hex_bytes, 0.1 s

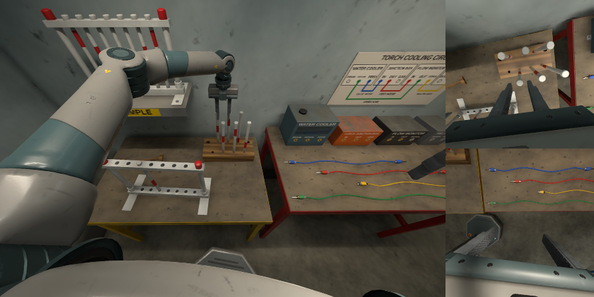R 582 346 194, 0 100 0, 99 0 -15, 128. L 1 480 619, 0 100 0, 100 0 -5, 41. Base. Camera 827, 0 76 65, 100 0 0

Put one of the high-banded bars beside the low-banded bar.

8008008008008008000008017FF85D800800800B30800800800
